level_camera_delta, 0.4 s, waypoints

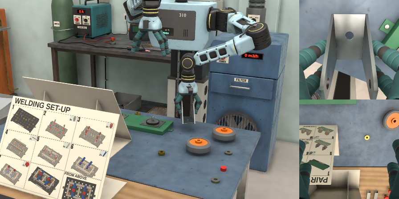R 5 311 1492, 0 100 0, 91 0 -41, 112, tips 19 -66 131, 19 66 131, -19 66 131, -19 -66 131. L 174 606 1619, 2 100 -2, -100 2 -4, 50, tips 19 33 131, 19 -33 131, -19 -33 131, -19 33 131. Base. Camera 1495, 0 33 95, 100 -1 0

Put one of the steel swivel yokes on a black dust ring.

R500500501500500500500 L436481499496424502485t500485497i500522495m500521495r500477494 B500500500
